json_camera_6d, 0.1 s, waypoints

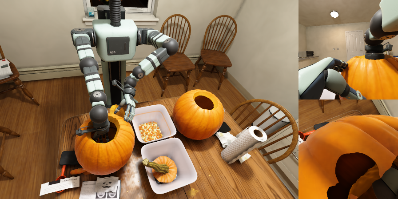R -211 220 707, 15 97 17, -33 -11 94, 22, tips 39 71 69, 18 83 105, 4 129 86, -10 84 102. L -138 77 738, -51 85 -13, -65 -27 71, 81, tips 13 10 103, 18 -89 104, 4 -90 105, -11 -90 102. Camera 843, 13 -66 -74
{"right": {"position": [-0.211, 0.220, 0.707], "rotation": [-0.931, 0.200, -0.305, -0.331, -0.110, 0.937], "gripper": 0.022, "thumb": [0.039, 0.071, 0.069], "index": [0.018, 0.083, 0.105], "middle": [0.004, 0.129, 0.086], "ring": [-0.010, 0.084, 0.102]}, "left": {"position": [-0.138, 0.077, 0.738], "rotation": [-0.571, -0.448, -0.688, -0.646, -0.271, 0.713], "gripper": 0.081, "thumb": [0.013, 0.010, 0.103], "index": [0.018, -0.089, 0.104], "middle": [0.004, -0.090, 0.105], "ring": [-0.011, -0.090, 0.102]}}

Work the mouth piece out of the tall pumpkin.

{"right": {"position": [-0.226, 0.215, 0.726], "rotation": [-0.960, 0.107, -0.260, -0.278, -0.207, 0.938], "gripper": 0.023, "thumb": [0.039, 0.072, 0.069], "index": [0.018, 0.083, 0.106], "middle": [0.004, 0.129, 0.086], "ring": [-0.011, 0.084, 0.102]}, "left": {"position": [-0.139, 0.077, 0.739], "rotation": [-0.571, -0.448, -0.689, -0.644, -0.276, 0.713], "gripper": 0.081, "thumb": [0.013, 0.010, 0.103], "index": [0.018, -0.089, 0.104], "middle": [0.003, -0.087, 0.105], "ring": [-0.011, -0.090, 0.102]}}
